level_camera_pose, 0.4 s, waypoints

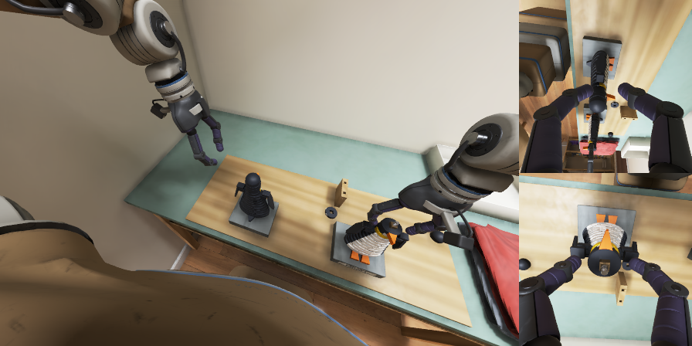R 297 375 144, -1 100 -2, -96 0 29, 58, tips 0 -38 146, 0 37 147. L -106 303 296, 24 97 -5, 18 1 98, 29, tips 0 23 146, 0 -23 146. Base. Head 20 52. Camera 1363, 0 79 61, 100 0 0
R574594286499600498404500529058t500500500i500500500 L473576324524597495518501598029t500500500i500500500 B500500500 E500500

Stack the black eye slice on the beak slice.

R576589289499600498404500529057 L473576324525597495518501598030t500501500 E499500
